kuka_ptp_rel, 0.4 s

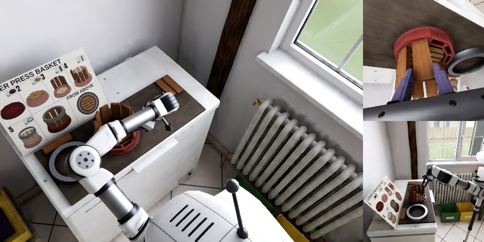R joints -24 116 90 108 92 101 54, 718 -171 137, 40 37 -84, -70 72 -2, 37. Torso joints 569. Base. Camera 109 158 1167, 42 -40 -82, -57 -82 11

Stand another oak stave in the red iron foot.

PTP_REL {A1 0.24, A2 0.52, A3 -0.59, A4 -0.11, A5 -0.70, A6 0.50, A7 -0.08}
GRIP(51.9)
